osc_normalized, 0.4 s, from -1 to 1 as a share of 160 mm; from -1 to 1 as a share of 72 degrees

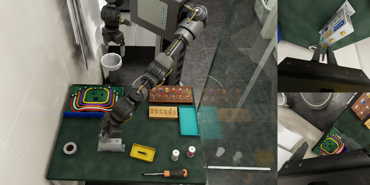R 456 12 236, 0 0 -100, 0 100 0, 110. L 818 278 91, 49 -24 -84, 45 89 0, 20. Camera 1111 763 1077, -47 -42 -77, -66 75 0

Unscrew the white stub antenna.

[0.000, -0.001, 0.000, 0.000, 0.000, 0.000, -1.00, 0.009, 0.014, -0.011, -0.004, -0.003, -0.234, 0.64]
